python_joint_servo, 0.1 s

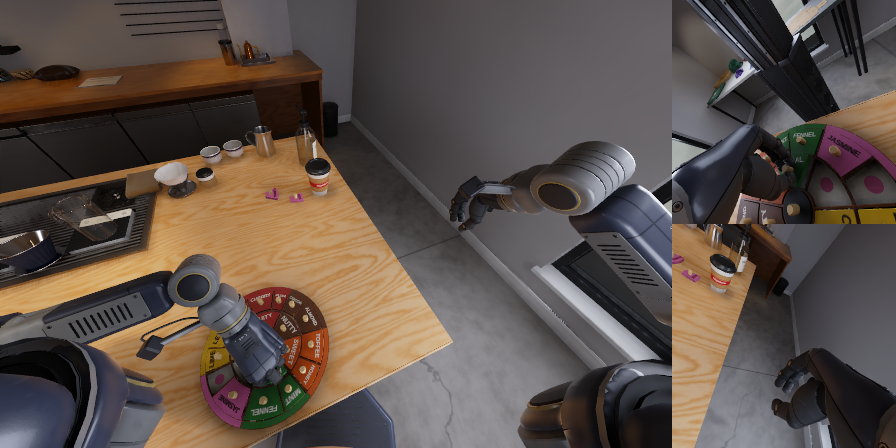R joints 70 79 -66 118 66 -88 40, 450 -266 1152, 0 0 -100, 100 2 0, 15, tips 15 32 124, 24 62 126, 6 61 125, -10 40 66, -21 39 59. L joints 76 74 -110 133 100 -76 -80, 182 148 1000, 3 -3 -100, 70 71 0, 6, tips 15 -36 124, 24 -56 125, 6 -58 126, -10 -40 65, -22 -39 59. Torso joints 672. Base. Camera 110 3 1530, 65 2 -76, 3 -100 0
right.servo_j([1.220, 1.384, -1.153, 2.063, 1.156, -1.544, 0.690])
right.gripper.move(0.015)
right.move_thumb(0.015, 0.032, 0.124)
right.move_index(0.024, 0.062, 0.126)
right.move_middle(0.006, 0.061, 0.125)
right.move_ring(-0.010, 0.040, 0.066)
right.move_little(-0.021, 0.039, 0.059)
left.servo_j([1.324, 1.288, -1.926, 2.319, 1.753, -1.320, -1.402])
left.gripper.move(0.006)
left.move_thumb(0.015, -0.036, 0.124)
left.move_index(0.024, -0.056, 0.125)
left.move_middle(0.006, -0.058, 0.126)
left.move_ring(-0.010, -0.040, 0.065)
left.move_little(-0.022, -0.039, 0.059)
torso.move(0.672)
base.move(0.000, 0.000, 0.000)

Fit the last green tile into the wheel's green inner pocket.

right.move_ring(-0.010, 0.040, 0.065)
left.servo_j([1.331, 1.274, -1.961, 2.309, 1.722, -1.307, -1.418])
left.gripper.move(0.003)
left.move_thumb(0.015, -0.038, 0.125)
left.move_index(0.024, -0.055, 0.125)
left.move_middle(0.006, -0.056, 0.125)
left.move_little(-0.021, -0.039, 0.058)
